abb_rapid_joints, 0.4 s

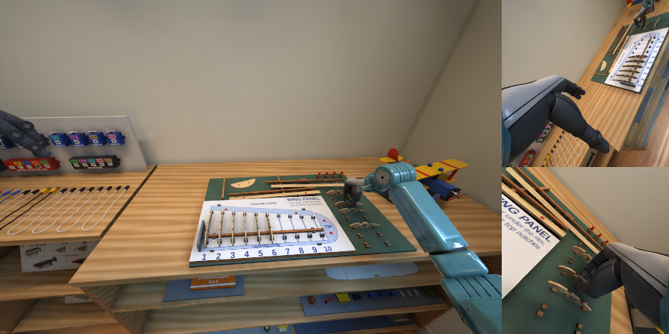R joints 23 47 15 94 38 -80 10, 511 -543 33, 0 0 -100, 95 -32 0, 4, tips 15 33 124, 16 61 125, 6 43 74. L joints 105 51 -43 98 95 -103 10, 478 257 368, 0 0 -100, -76 65 0, 96, tips 15 12 123, 21 -106 124, 4 -106 125. Torso joints 251. Base. Head -19 32. Camera 176 -29 488, 81 -27 -52, -32 -95 0
T_ROB_R: MoveAbsJ [23.5,47.2,14.8,93.7,38.4,-80.4,9.6], vmax, fine, tool0;
T_ROB_R: g_MoveTo 3.7;
T_ROB_R: Set_thumb [14.9,33.2,124.0];
T_ROB_R: Set_index [15.7,60.7,125.2];
T_ROB_R: Set_middle [6.4,43.1,73.9];
T_ROB_L: MoveAbsJ [104.8,51.2,-42.8,98.2,95.4,-103.2,9.7], vmax, fine, tool0;
T_ROB_L: g_MoveTo 96.0;
T_ROB_L: Set_thumb [15.2,12.0,123.1];
T_ROB_L: Set_index [21.2,-105.7,124.2];
T_ROB_L: Set_middle [4.1,-106.2,125.3];
Set_torso [251.1];
Set_base [0.0,0.0,0.0];
Set_head [-18.8,31.6];

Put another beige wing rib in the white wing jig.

T_ROB_R: MoveAbsJ [23.2,47.0,15.0,94.1,37.7,-80.1,10.1], vmax, fine, tool0;
T_ROB_R: g_MoveTo 0.0;
T_ROB_R: Set_thumb [14.9,37.2,124.0];
T_ROB_R: Set_index [15.7,56.7,125.2];
T_ROB_R: Set_middle [6.4,43.2,73.7];
Set_base [0.0,-0.2,0.0];
Set_head [-18.7,31.6];
